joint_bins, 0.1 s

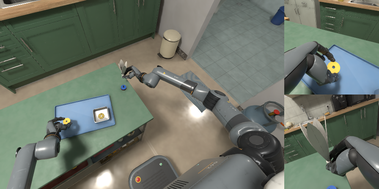R joints 44 38 -45 64 -142 18 -95, 753 -84 86, 41 71 -57, 89 -46 6, 6, tips 17 35 123, 25 59 126, 6 57 124, -14 43 57. L joints 21 75 -37 89 -118 27 -102, 619 339 72, 34 -54 -77, -78 -62 10, 19, tips 16 -23 123, 26 -71 125, 6 -45 64, -13 -42 57. Torso joints 667. Base. Camera 230 133 834, 39 -29 -87, -50 -87 6

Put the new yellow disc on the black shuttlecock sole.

128 128 128 129 128 128 128 0 128 128 128 128 128 128 128 128 128 128 128 128 134 120 126 129 122 133 129 10 128 128 128 128 128 128 128 128 128 128 128 128 128 128 128 128
